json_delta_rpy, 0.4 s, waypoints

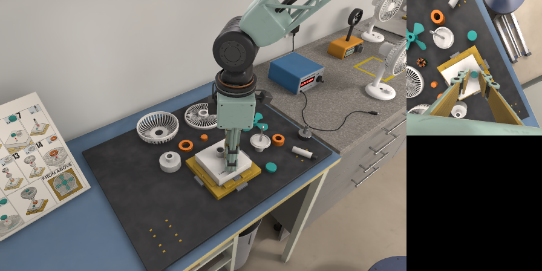R 493 -635 87, 0 1 -100, 60 80 1, 31. Camera 850 -235 689, -40 -60 -69, -82 57 -2

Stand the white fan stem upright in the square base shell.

{"arm": {"position": {"x": -4.8, "y": 1.7, "z": 20.4}, "rotation": {"roll": 0.0, "pitch": 0.0, "yaw": -0.2}}}
